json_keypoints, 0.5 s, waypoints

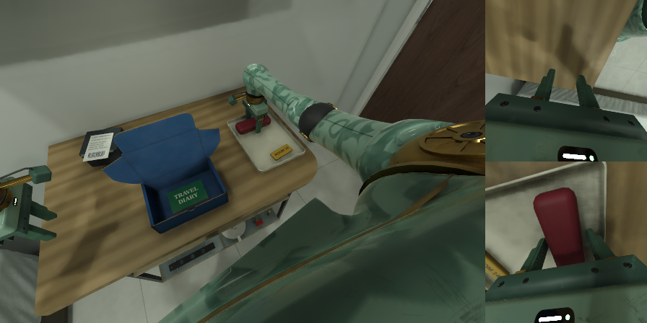R 563 -431 819, 1 1 -100, 99 -15 0, 70. L 484 227 946, 0 0 -100, -99 16 0, 40. Base. Camera 118 -43 1381, 46 -35 -82, -60 -80 0
{"right": {"points": [562.8, -431.2, 938.7, 518.8, -423.7, 818.5, 608.0, -437.5, 818.9]}, "left": {"points": [483.8, 226.8, 1065.8, 454.6, 231.7, 945.7, 513.6, 222.4, 945.9]}, "base": [0.0, 0.0, 0.000]}

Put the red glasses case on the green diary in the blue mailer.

{"right": {"points": [561.5, -430.9, 939.4, 526.1, -425.2, 819.0, 599.4, -436.5, 819.8]}, "left": {"points": [483.7, 226.7, 1065.8, 454.6, 231.6, 945.8, 513.6, 222.4, 945.9]}}
